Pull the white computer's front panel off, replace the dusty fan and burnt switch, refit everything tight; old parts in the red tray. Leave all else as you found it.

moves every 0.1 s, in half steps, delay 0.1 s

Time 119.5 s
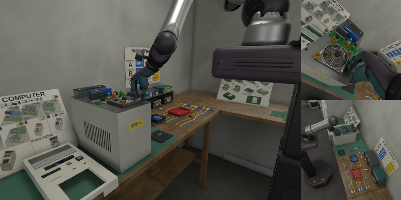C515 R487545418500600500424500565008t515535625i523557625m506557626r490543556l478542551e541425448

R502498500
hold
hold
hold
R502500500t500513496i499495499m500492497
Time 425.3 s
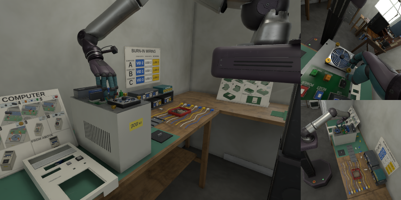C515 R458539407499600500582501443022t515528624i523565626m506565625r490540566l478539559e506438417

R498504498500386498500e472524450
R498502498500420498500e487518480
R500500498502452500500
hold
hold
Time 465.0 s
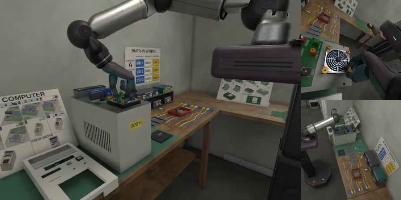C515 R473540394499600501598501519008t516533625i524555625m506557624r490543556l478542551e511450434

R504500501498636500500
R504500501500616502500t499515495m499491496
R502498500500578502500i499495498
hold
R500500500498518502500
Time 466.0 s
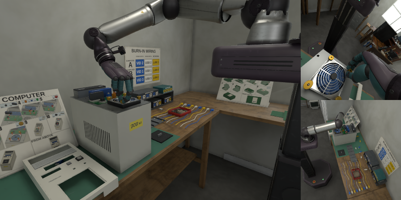C515 R474540394500600500580500440007t515534624i523553624m506558625r490543556l478542551e520452446

R500500500500496500500t500499500i500501500m500501500
R498498498500470500500t500497500i500503500m500503500
R497498495500438500500t499495500i500505500m500505500
R497496493502398500500t500494500i500510501m500507500r500498504l500499504
R499494496502370500500t500497500i500511501m500504500r500499503l500499503
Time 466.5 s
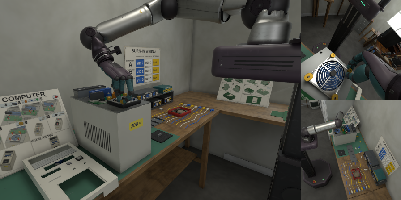C515 R473540394500600500592500462018t514529625i523559624m506564625r490543556l478541551e516453441

R501490496502352500500i500510501r500498507l501498506
R502488498500346500500i501503500r500499504l500499503
R502490500500342498500i501499500r500500504l500500503
R502492500502340498500m501500500r500500502l500500502
R502496500502340498500r500500502e499458473
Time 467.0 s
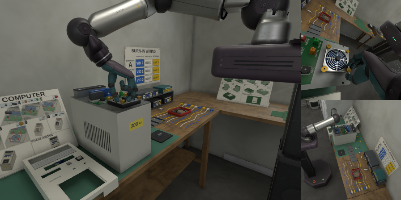C515 R473539393499600499581501559023t515528625i524566625m506566625r490541563l478540557e509448430

R502496500502340498500
R504496501502340500500r500500502l501500501
R504496501502340500500r500499501e539442521
R504498499502340500500r500499501
R504498499502342500500l500499501e564446550
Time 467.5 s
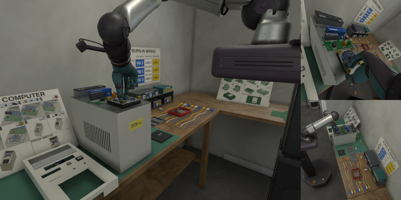C515 R473539394500600500486500599023t515528625i524565625m507566625r490540566l479540559e514437431

R507498497502342500500
R506498499502342500500e595450571
R508498499500340500500
R508498499500340500500e614458571
R508498499500342500500e605456551
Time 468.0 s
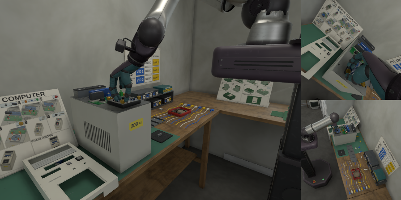C515 R473539394501600500406500535023t515528625i524565625m507566625r490540566l479539560e531427443

R508498499500344500500
R504498501498348502500
R502496502498350502500
R502494502498352502500
R503494505498352500500
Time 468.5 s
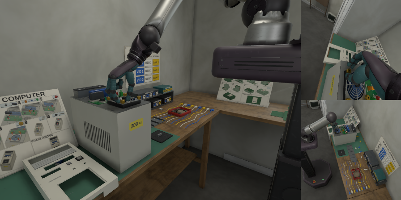C515 R473539393499600501422500437023t515528625i524565625m507566625r490540566l479539560e538417439

R505494507498348498500
R505498507501346496500e423536464
R505498507501344496500
R503500505503342496500
R501500504503342496500
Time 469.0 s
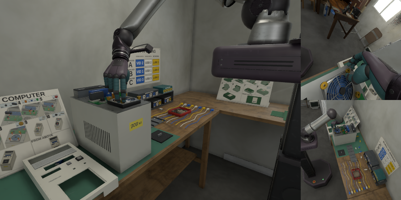C515 R473539393499600500516500401023t515528625i524565625m507566625r490540566l479539560e525422432

R501502504503342496500e415558439
R500502502502342498500
R500504502502344498500
R498504500502356498500
R498504500503376496500
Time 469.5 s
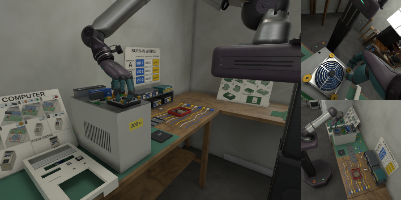C515 R473540394499600500594501466023t515528625i524565625m507566625r490540566l479539560e511431420

R498502498502412498500
R500500498502450498500
hold
hold
hold
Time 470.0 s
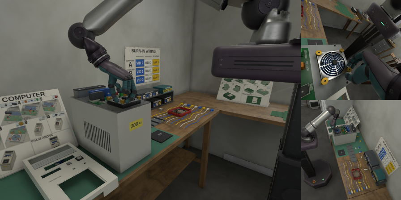C515 R473540393500600500600500504023t515528625i524565625m507566625r490540566l479539560e508432414

hold
Rt500506500i500496500m500496500
hold
Rt500506500i500495500m500496500
Rt500505500i500495500m500495500
Rt500505499i500495500
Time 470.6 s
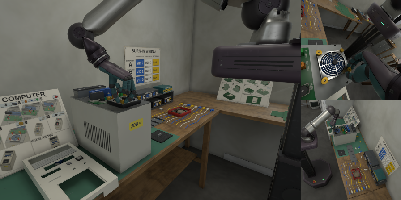C515 R473540393500600501600500504013t515534625i524561625m507562625r490540566l479539560e508432414

R504498501500504500500t500501499i499499500m499500500
R502498500500530500500t501507498i499498499m499498499l500501499
R502500500500564500500t501512496i498495498m499496498r500500497l501500498
R504500501498602502500t501513496i499494498m500495498l501500497
R504498501498630502500t501510497i499495498m500497498r500500497l501500497
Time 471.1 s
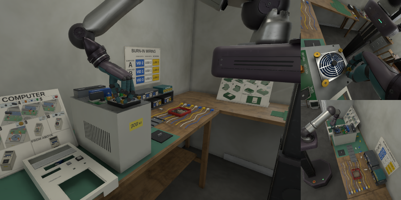C515 R473540394500600501599500485009t514536624i524560625m506559625r490540564l479539558e509432418

R506498501498646502500i499495498r500500497e553474568
R504498501498654500500t502511497i499494498m500497499r500500497l501500497
R504496499498658500500t503513496r500500497
R504496499498660502500t503514495m500496499r500500497l500500498
R504498499498660502500r500501497l500501498
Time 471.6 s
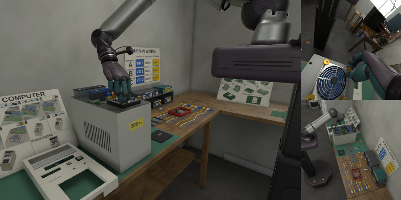C515 R473540394500600501541501409008t514536624i524558625m506558624r490540560l480539554e521425431

R504498499498660502500
R504498499498656502500l500501498
R502498498500652502500
R502498498500648502500t503515495m500498499r499501499l500501499
R504498499500646500500
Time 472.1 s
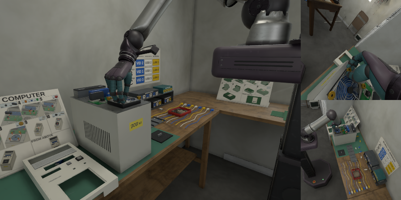C515 R473540394500600500441500419008t514534624i524557625m506557624r490541557l479540552e536418439

R504498499500648500500
R504498499502650500500m500499499r500501499l500501499
R502496498502654502500
R502496498502658502500
R500496498502658502500
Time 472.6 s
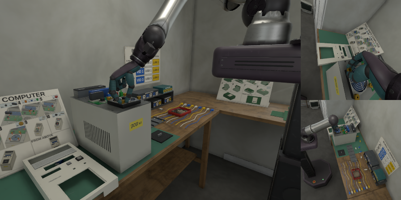C515 R473540393501600499400501508008t513535624i524557625m506558624r490542556l478542551e534428446

R500496498504660503500t505515495r500501500e386550429
R500496498504658501500
R500496500504660501500
R500496500504658499500e420562437
R500496500504660499500
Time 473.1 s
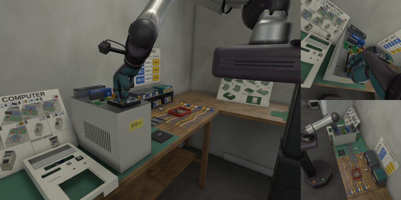C515 R473540393499600498461501592008t514535624i524557625m506558624r490543556l478542550e515438433

R500496500502660498500
R502496500502660500500
R502496500502660500500e475538481
R502496502500658498500
R502496502500660498500
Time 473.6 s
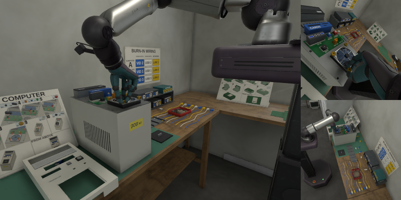C515 R473541393499600500563501578008t514535624i524558625m506558624r490543556l478542550e508447428

R502496502500660500500
R504498503500660500500
R504498503500656500500e546524573
R504498501498642500500
R504496501498624500500
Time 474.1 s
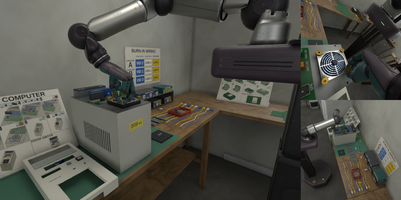C515 R473541394499600501598501482008t514535624i524558625m506558624r490543556l478542550e514452439

R504496501498586500500
Rt506515495i498494498
hold
hold
hold
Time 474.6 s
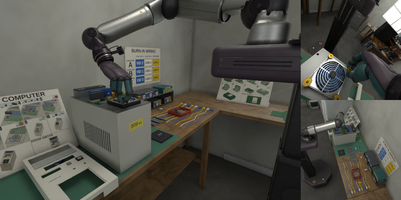C515 R473540394500600500580500440008t515536624i524558625m506558624r490543556l478542550e519452445

hold
R504498501500500500500
Rt503515495
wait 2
R504498499t502509497i499496498m500498499
R504498499500494502500t501502500i500499500m500499500
R504498499500468502500t500498500i500502500m500502500
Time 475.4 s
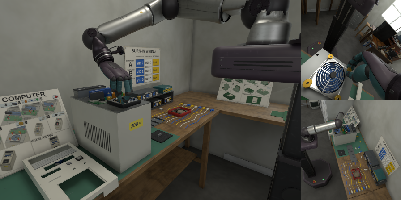C515 R473540394501600500579500439009t515535624i523559625m506559624r490543556l478542550e519452445

R504496499500436502500t500497500i500504500m500504500
R502496498500398502500t500495499i500506500m500506500r500500501l500500501
R500494498500370500500t500495499m500506500r500497503l500498503
R500492498502352500500t500496500m500503501r500498506l501497504
R502490498502344498500r500499504l500499504
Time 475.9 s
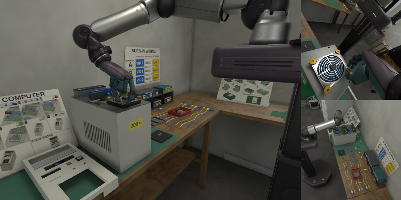C515 R473540394499600500600501499022t515528624i524565625m506565625r490541559l478540553e511452436

R502490498502342498500t500500501r500500503l500499503
R502492498502342498500r500500502l500500502
R502494500502340498500r500500502
R502496500502340500500r500500502l501500502e512452490
R502496500502340500500r500500502
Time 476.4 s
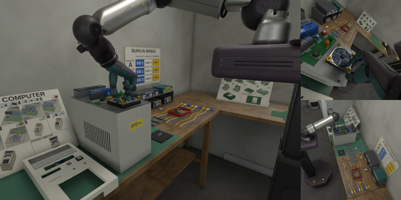C515 R473539393500600500549500587022t515528625i524565625m506565625r490541563l478539557e509443428

R502498498502340500500r500500502
R504498499502340500500r500500502l500500502
R505498497502340500500e565444548
R506498499502340498500
R507498497500340498500
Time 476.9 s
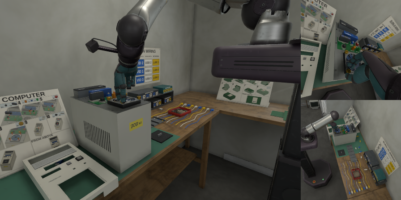C515 R472539394500600500446500584022t515528625i524565625m506565625r490541566l479539559e519432434

R506498499500340500500e609454576
R508498499500340500500
R508498499500342500500
R508498499500344500500
R506498499498348502500
